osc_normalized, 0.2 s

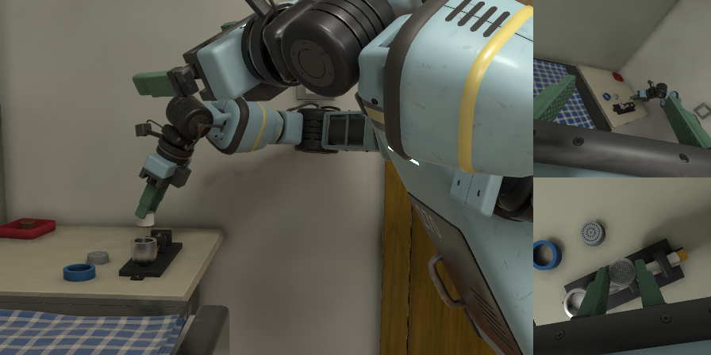R 565 -432 951, 42 -18 -89, -36 -93 1, 32. L 447 242 1247, 59 -80 -7, -71 -56 42, 110. Base. Camera 417 993 1248, -6 -98 -16, -100 6 0

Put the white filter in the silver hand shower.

[-0.012, 0.269, 0.001, 0.000, 0.011, 0.138, 0.52, 0.000, 0.000, 0.000, 0.000, 0.000, 0.000, -1.00, 0.000, 0.000, 0.000]
